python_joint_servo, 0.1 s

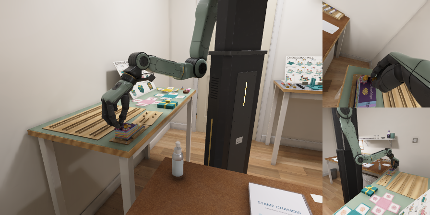R joints -99 7 97 2 -67 -3, -30 542 71, 0 0 -100, -20 98 0, 3, tips 15 45 148, 31 66 150, 8 67 149, -13 49 72. Torso joints 735. Base. Camera -705 721 342, 84 -46 -30, -49 -87 -1
arm.servo_j([-1.724, 0.129, 1.693, 0.032, -1.174, -0.047])
arm.gripper.move(0.003)
arm.move_thumb(0.015, 0.045, 0.148)
arm.move_index(0.031, 0.066, 0.150)
arm.move_middle(0.008, 0.067, 0.149)
arm.move_ring(-0.013, 0.049, 0.072)
torso.move(0.735)
base.move(0.000, 0.000, 0.000)

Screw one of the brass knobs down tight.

arm.servo_j([-1.791, 0.128, 1.694, -0.158, -1.192, 0.260])
arm.gripper.move(0.000)
arm.move_thumb(0.023, 0.055, 0.145)
arm.move_index(0.029, 0.061, 0.148)
arm.move_middle(0.007, 0.063, 0.147)
arm.move_ring(-0.013, 0.050, 0.069)
